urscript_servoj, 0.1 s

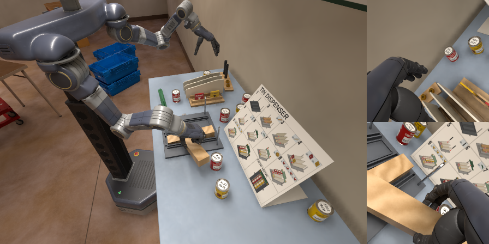R joints -9 25 28 99 18 -98 -50, 502 -208 124, 2 -1 -100, 80 60 1, 44, tips 15 16 124, 24 75 125, 7 75 125, -10 42 56, -22 42 51. L joints 57 67 -52 104 52 -97 24, 515 294 299, 0 0 -100, -100 0 0, 96, tips 15 12 123, 21 -106 124, 4 -106 125, -13 -107 122, -28 -104 102. Torso joints 670. Base. Camera 579 -688 720, -16 70 -69, 98 17 -5
servoj([-0.1612, 0.4378, 0.4904, 1.7306, 0.3196, -1.7049, -0.8730]) # right
rq_move(137) # right
set_thumb([0.015, 0.016, 0.124]) # right
set_index([0.024, 0.075, 0.125]) # right
set_middle([0.007, 0.075, 0.125]) # right
set_ring([-0.010, 0.042, 0.056]) # right
set_little([-0.022, 0.042, 0.051]) # right
servoj([0.9870, 1.1675, -0.9138, 1.8079, 0.9122, -1.6880, 0.4264]) # left
rq_move(0) # left
set_thumb([0.015, 0.012, 0.123]) # left
set_index([0.021, -0.106, 0.124]) # left
set_middle([0.004, -0.106, 0.125]) # left
set_ring([-0.013, -0.107, 0.122]) # left
set_little([-0.028, -0.104, 0.102]) # left
set_torso([0.670])
set_base([0.000, 0.000, 0.0000])

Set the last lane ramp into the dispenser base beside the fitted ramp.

servoj([-0.1837, 0.4433, 0.4513, 1.7087, 0.3687, -1.7394, -0.9410]) # right
rq_move(176) # right
set_thumb([0.017, 0.042, 0.118]) # right
set_index([0.023, 0.062, 0.122]) # right
set_middle([0.006, 0.062, 0.121]) # right
set_little([-0.021, 0.041, 0.052]) # right
set_base([0.000, 0.000, 0.0002])
